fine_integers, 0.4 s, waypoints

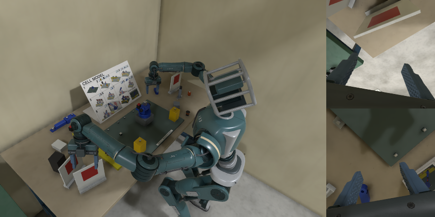R 579 -229 116, 0 0 -100, 62 78 0, 68. L 448 542 238, -15 25 -96, -85 -52 0, 81. Base. Camera -31 850 1029, 32 -68 -65, -87 -49 9
57939,-22914,11576,10299,29664,-40,6781,44760,54240,23833,-25876,14540,3919,8080,0,0,0

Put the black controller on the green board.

57951,-22938,11536,10264,29718,-26,6781,44778,54234,23820,-25921,14584,3832,8080,1275,6330,-1179
